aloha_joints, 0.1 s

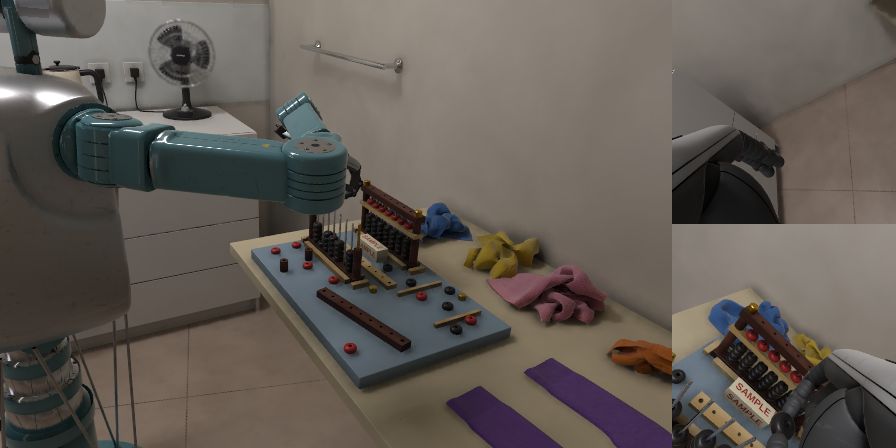R joints 94 67 -81 118 54 -85 76, 524 -336 972, 0 0 -100, 91 -41 0, 9, tips 17 30 106, 18 63 108, 7 45 63. L joints -24 45 21 144 39 -80 26, 318 345 825, -14 0 -99, -99 0 14, 96, tips 15 12 123, 21 -106 124, 4 -106 125. Torso joints 257. Base. Camera -330 -959 1385, 74 54 -40, 61 -79 4
[-0.424, 0.789, 0.361, 2.511, 0.677, -1.403, 0.451, 1.00, 0.015, 0.012, 0.123, 0.021, -0.106, 0.124, 0.004, -0.106, 0.125, 1.635, 1.162, -1.405, 2.061, 0.940, -1.480, 1.318, 0.09, 0.017, 0.030, 0.106, 0.018, 0.063, 0.108, 0.007, 0.045, 0.063, 0.257, 0.000, 0.000, 0.000]

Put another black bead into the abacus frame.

[-0.425, 0.789, 0.361, 2.512, 0.677, -1.402, 0.451, 1.00, 0.015, 0.012, 0.123, 0.021, -0.106, 0.124, 0.004, -0.106, 0.125, 1.622, 1.030, -1.404, 2.026, 0.908, -1.538, 1.392, 0.00, 0.017, 0.035, 0.104, 0.019, 0.056, 0.105, 0.007, 0.045, 0.063, 0.257, 0.000, 0.000, 0.000]
